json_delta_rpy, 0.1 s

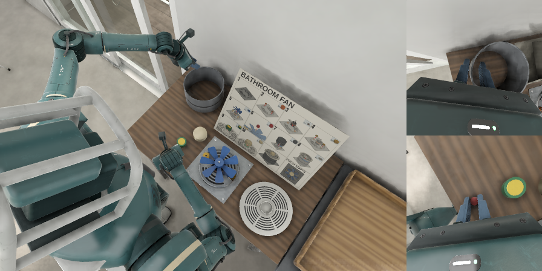R 255 142 18, 9 47 -88, 98 -19 0, 17. L 590 318 135, 49 -15 -86, -29 -96 0, 23. Base. Camera 155 -243 1051, 24 30 -92, 73 -68 -4

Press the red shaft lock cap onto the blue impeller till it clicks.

{"right": {"grip": 0.00}}
